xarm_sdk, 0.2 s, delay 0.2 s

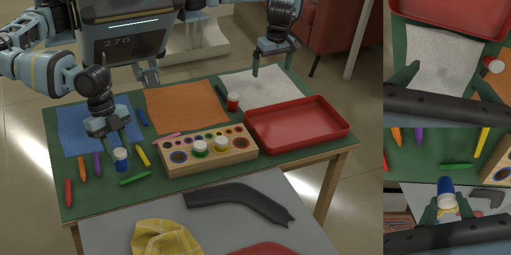R 668 -176 886, 42 15 -89, -35 94 -1, 38. L 449 396 883, 0 0 -100, 0 -100 0, 110. Base. Camera 1518 -305 1731, -70 27 -67, 35 94 1
right.set_servo_cartesian([668.3, -176.5, 886.3, -179.4, 26.7, -159.0])
right.set_gripper_position(292)
left.set_servo_cartesian([448.5, 396.3, 883.5, 180.0, 0.0, 0.1])
left.set_gripper_position(850)
base.move(0.0, 0.0, 0.0)

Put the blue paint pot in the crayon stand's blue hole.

right.set_servo_cartesian([661.6, -87.0, 885.1, -179.8, 27.0, -159.2])
right.set_gripper_position(262)
left.set_servo_cartesian([448.4, 396.1, 883.7, 179.9, 0.0, 0.0])
base.move(-0.1, -0.2, 0.0)
